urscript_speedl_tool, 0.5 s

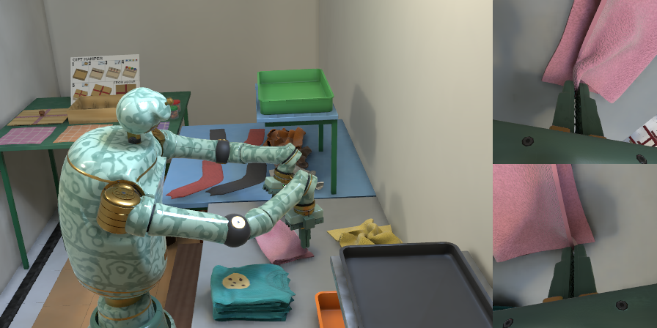R 139 974 1589, 2 100 1, 94 -2 33, 2. L 50 976 1825, -27 96 -8, -84 -28 -48, 4. Base. Camera 1027, -2 40 92, 100 5 0

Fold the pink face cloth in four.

speedl(in_tool([-0.001, 0.023, 0.036, 0.00, 0.01, 0.00]), a=5) # right
rq_move(255) # right
speedl(in_tool([0.004, -0.032, 0.024, -0.08, -0.02, 0.00]), a=5) # left
rq_move(251) # left
set_base([0.000, 0.000, 0.000])
